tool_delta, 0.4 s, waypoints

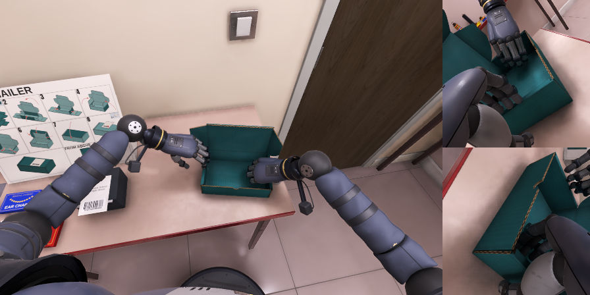R 142 640 329, 11 93 35, -99 9 8, 41, tips 15 18 124, 21 74 125, 4 75 125, -13 76 121, -27 78 109. L -85 590 356, 24 97 4, -97 24 6, 43, tips 15 -18 124, 21 -75 125, 4 -76 125, -13 -76 121, -27 -77 110. Base. Head 9 54. Camera 662, 0 81 59, 100 0 0

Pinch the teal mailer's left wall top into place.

R503500509501501500506t500501500i503513501m500501500r500500500l500500500 L498531452511496476500t500500500i500500501m500500500l500500500 B500500500
